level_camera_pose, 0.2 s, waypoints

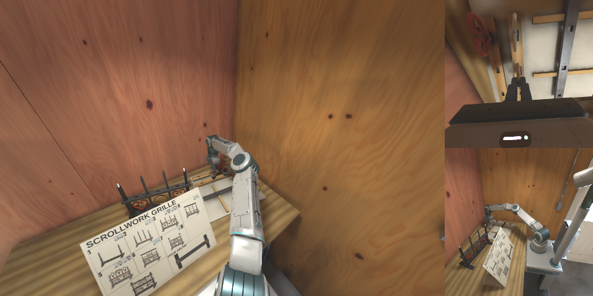R -61 672 787, -1 100 0, 44 0 -90, 6. Base. Camera 790, 0 54 84, 100 0 0
R485668447499600500544500410006 B500500500

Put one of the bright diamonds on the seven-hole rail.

R480655428499600500543500410000
